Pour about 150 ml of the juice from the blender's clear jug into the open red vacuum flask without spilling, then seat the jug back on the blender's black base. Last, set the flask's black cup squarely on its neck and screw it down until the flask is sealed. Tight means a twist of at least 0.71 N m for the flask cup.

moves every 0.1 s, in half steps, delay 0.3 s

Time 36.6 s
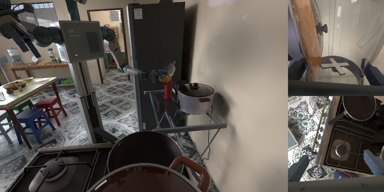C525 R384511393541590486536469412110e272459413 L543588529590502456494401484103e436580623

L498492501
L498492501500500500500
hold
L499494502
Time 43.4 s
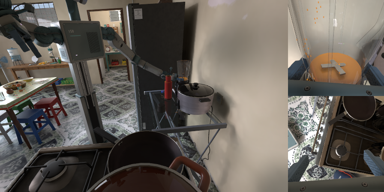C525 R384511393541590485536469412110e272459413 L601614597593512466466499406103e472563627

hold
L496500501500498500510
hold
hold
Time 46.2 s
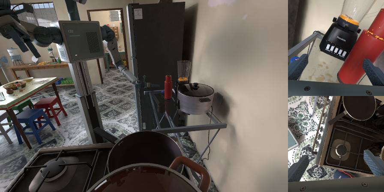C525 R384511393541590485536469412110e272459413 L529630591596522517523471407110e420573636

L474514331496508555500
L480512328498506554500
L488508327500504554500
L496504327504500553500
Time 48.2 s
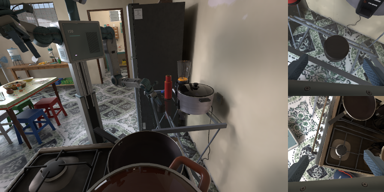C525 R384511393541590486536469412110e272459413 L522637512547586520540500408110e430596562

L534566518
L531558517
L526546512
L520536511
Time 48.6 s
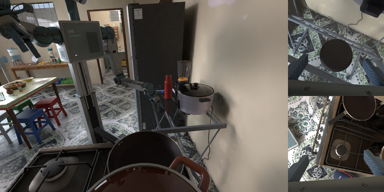C525 R384511393541590486536469412110e272459413 L528648515546587520540500408110e436595564

L513524509
hold
hold
L501498502500500500460
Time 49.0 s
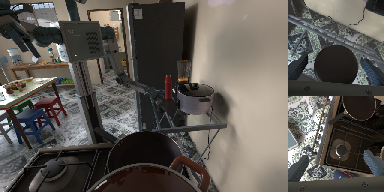C525 R384511393541590486536469412110e271459413 L533657516546587520540500408110e440594564

L498498501500500500460
L498498501500500500460
L499498502500500500460
L501498502500500500460
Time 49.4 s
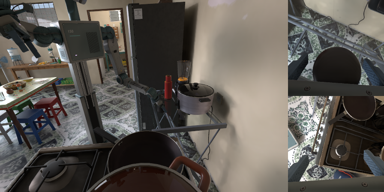C525 R384511393541590486536469412110e271459413 L534659517546587520540500408110e441594564

L501498502500500500490
L501498502500500500490
L501498502498500501490
L501496502
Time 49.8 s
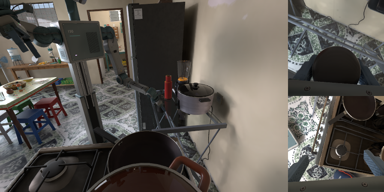C525 R384511393541590486536469412110e271459413 L533659517546587520540500408073e441594564

L501488502
L499478502500500500500
L499466502
L499458502
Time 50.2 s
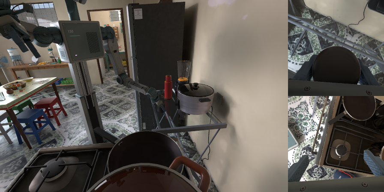C525 R384511393541590486536469412110e272459413 L533659517546587520540500408073e441594564

L501458502
L501462504
hold
L499486502
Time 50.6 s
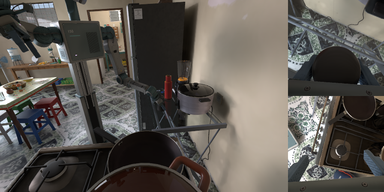C525 R384511393541590486536469412110e271459413 L533654517546587520540500408073e441594565

L499494502
hold
hold
hold
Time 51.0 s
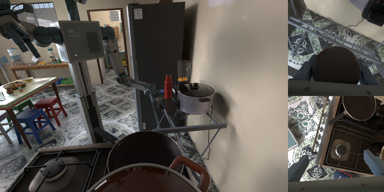C525 R384511393541590486536469412110e271459413 L534650517546587520540500408073e441594566

hold
L501500504
L503502505
hold
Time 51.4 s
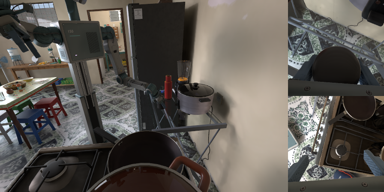C525 R384511393541590486536469412110e271459413 L533650517546587520540500408073e441594566

L503500503
hold
hold
hold
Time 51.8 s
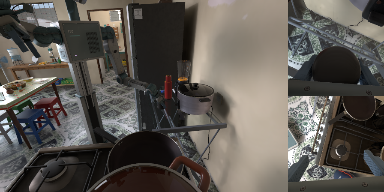C525 R384511393541590486536469412110e271459413 L534650517545587520540500408073e441594566

L508476516496496499500
L518454530489494497500
L530420550484492496500
L540396564480492495500
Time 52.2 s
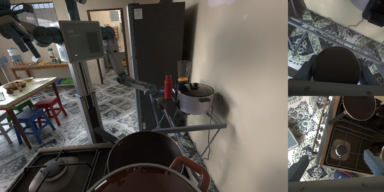C525 R384511393541590486536469412110e271459413 L534650517545587520540500408073e441594566

L546374573481492492500
L547362579485496491500
L546356581489498490500
L545352583495502489500
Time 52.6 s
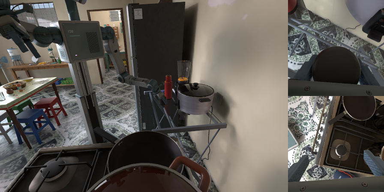C525 R384511393541590486536469412110e272459413 L538641523547587516543493410073e444594575

L542356590500502492500
L542358597504502493500
L541368607509502496500
L539382618513498501500
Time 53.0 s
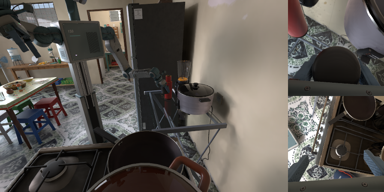C525 R384511393541590486536469412110e271459413 L545619535551586510544484412073e455588594

L538406631514492507500
L536428637516488512500
L530460629514484515500
L523486612512484515500
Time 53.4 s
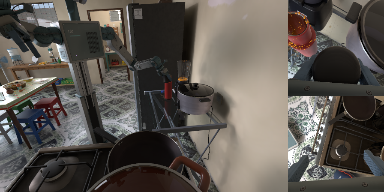C525 R384511393541590486536469412110e272459413 L552598551553584513543486411073e469572615

L515506579509486512500
L507516550
L502514524503494503500
hold
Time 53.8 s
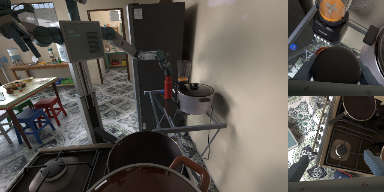C525 R384511393541590485536469412110e272459413 L557590572546586523550496413073e479550632

hold
hold
hold
hold
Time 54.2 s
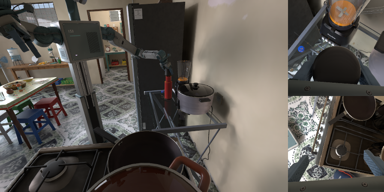C525 R384511393541590486536469412110e272459413 L558592578542587527554500416073e480547635

hold
L496496499
hold
hold
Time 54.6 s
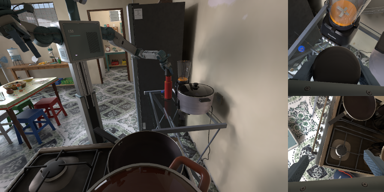C525 R384511393541590485536469412110e272459413 L558593578542587527554500416073e480547635

hold
hold
L499502502
L499508502500502500500
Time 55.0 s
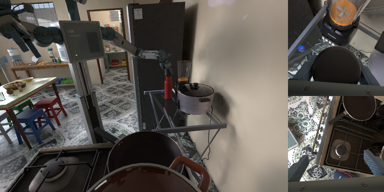C525 R384511393541590486536469412110e272459413 L558592578542587527554500416073e480547635

L499518502
L496524501
L496532501
L496538501
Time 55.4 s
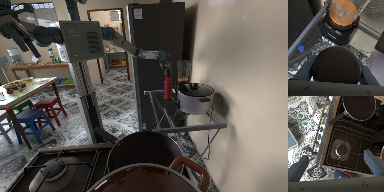C525 R384511393541590485536469412110e272459413 L558593578542587527554500416073e480548635

L498544501
L498544501
L498542501
L499536502
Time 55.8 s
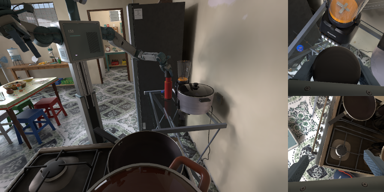C525 R384511393541590485536469412110e272459413 L558598578542587527553500415073e478551633

L499528502
L498520501
hold
hold
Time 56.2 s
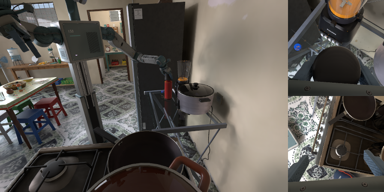C525 R384511393541590486536469412110e272459413 L558605578542587527553500415073e475557631

hold
L499498502
hold
hold
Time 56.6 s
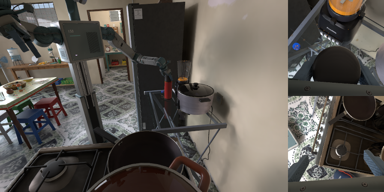C525 R384511393541590485536469412110e272459413 L558608578542587527553500415073e474559630

L498498501499500498537
hold
hold
hold
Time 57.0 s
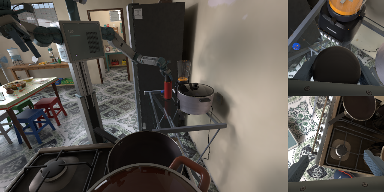C525 R384511393541590486536469412110e272459413 L558608578542587527553500415073e474559630

L499498502500500500500
hold
L494500500501500498500
L486504493506500490500
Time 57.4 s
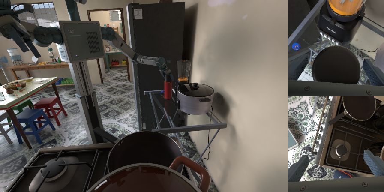C525 R384511393541590486536469412110e272459413 L558608578543586526553500415110e473559630

L479514489513500480500
L476524486519500468500
L479530489524500458500
L485532491529500453500
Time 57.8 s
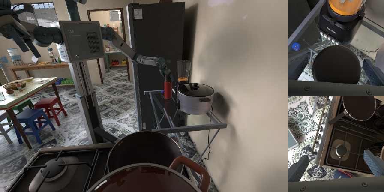C525 R384511393541590485536469412110e272459413 L558608577544586527553500415110e473559630

L491532498532500448500
L499532502534500448500
L503530503533500446500
L505530505535500445500
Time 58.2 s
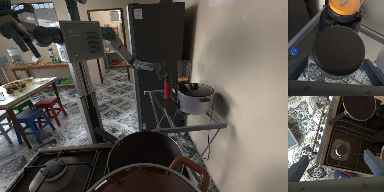C525 R384511393541590485536469412110e272459413 L555613575559572536553499415110e462572623

L508534506534500448500
L510540508532500450500
L515548510528502456500
L522556515523502463500
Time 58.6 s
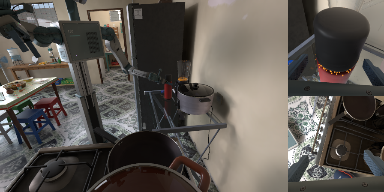C525 R384511393541590486536469412110e272459413 L555618576576545548553500415110e448584612

L527558518516502475500
L527554518510502485500
L521540515504502493460
L511524512501500498460
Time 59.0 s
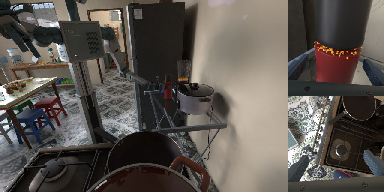C525 R384511393541590486536469412110e272459413 L557626577583517553553500415110e443589601

L505508505500500500460
hold
L499498502
hold
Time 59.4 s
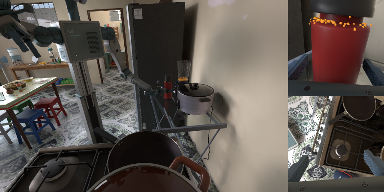C525 R384511393541590486536469412110e272459413 L561633579585509552553500415110e446590596

hold
L499500502500500500460
L499498502500500500460
L501498502500500500490
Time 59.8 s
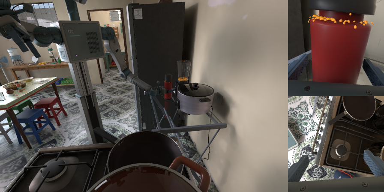C525 R384511393541590486536469412110e272459413 L561633579585509553553500415102e446590595

L501498502500500500490
L501498502500500500490
hold
hold
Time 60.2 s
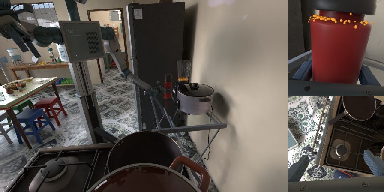C525 R384511393541590486536469412110e272459413 L561633580585509553553500415074e446590596

hold
hold
hold
hold
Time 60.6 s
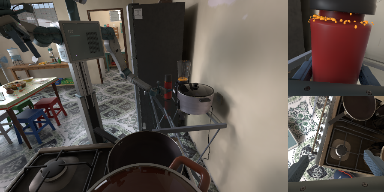C525 R384511393541590486536469412110e272459413 L561633580585509553553500415074e446590596

L501500504
hold
hold
hold
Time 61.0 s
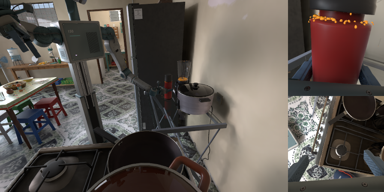C525 R384511393541590486536469412110e272459413 L561633580585509553553500415074e446590596

L501492502
L501482502
L501470502
L501458502
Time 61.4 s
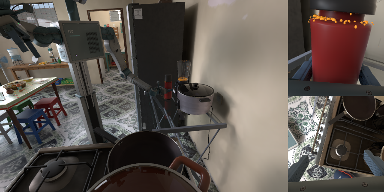C525 R384511393541590486536469412110e272459413 L561633580585509552553500415074e446590595

L498456501
L496460501
L496472499
L498482501
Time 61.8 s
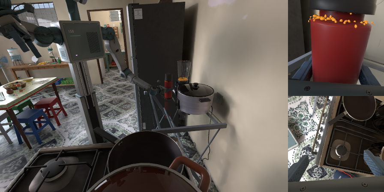C525 R384511393541590485536469412110e272459413 L562631580585509553553501415074e446590597

hold
hold
hold
hold
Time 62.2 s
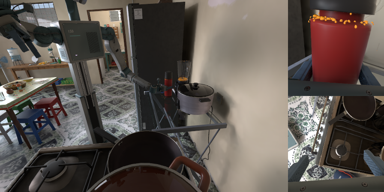C525 R384511393541590486536469412110e271459413 L561626580585509552553500415074e445589600

hold
hold
L494494502
hold
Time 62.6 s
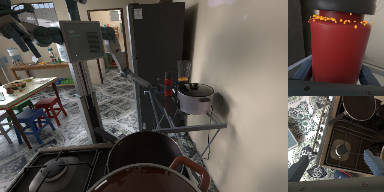C525 R384511393541590485536469412110e272459413 L562626580585509553553500415074e446589600

hold
hold
hold
R497498503
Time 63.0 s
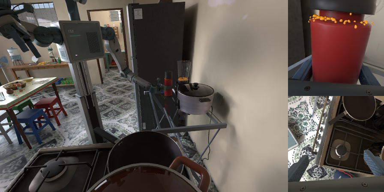C525 R384511393541590486536469412110e272459413 L561626580585509553553500415074e445589600

R502504508503498497500
R513512517508494492500
R525522531515488486500
R539530546524484479500
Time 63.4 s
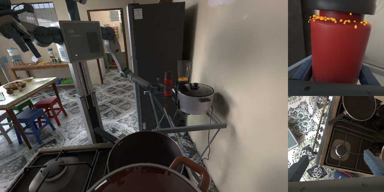C525 R384511393541590485536469412110e272459413 L561626580585509553553500415074e445589600

R551538559532480471500
R562540571538478463500
R569538581544478455500
R572530586548480448500e508610469
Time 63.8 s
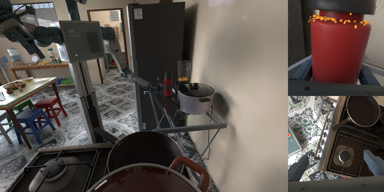C525 R388514397547588494539473412110e272464411 L561626580585509553553500415074e445589600

R574520586553486441500e506628474
R572510578557494435500e501644487
R566502563559504433500e497656497
R559498542561516432500
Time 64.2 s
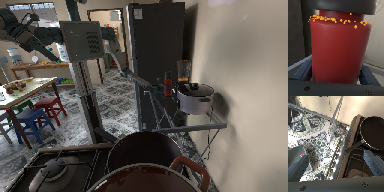C525 R399521408564575519545484412110e273478405 L561626580585509553553500415074e445589600

R547498521559528435500
R534506497559540441500
R521518476559552449500
R507538457558560460500
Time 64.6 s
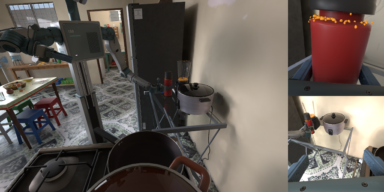C525 R410522419584539538542497409110e273501404 L561626580585509553553500415074e445589600

R494558446557564473500
R480580441556566483500
R469598444552564495500
R459612453550562503500e482602619 Le501500498
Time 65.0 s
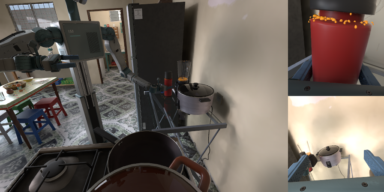C525 R415525417598500521521518404110e271526412 L561626580585509553553500415074e445589600

R452620465546556511500
R449620478543550515500
R448616491540542518500
R452604500534534520500
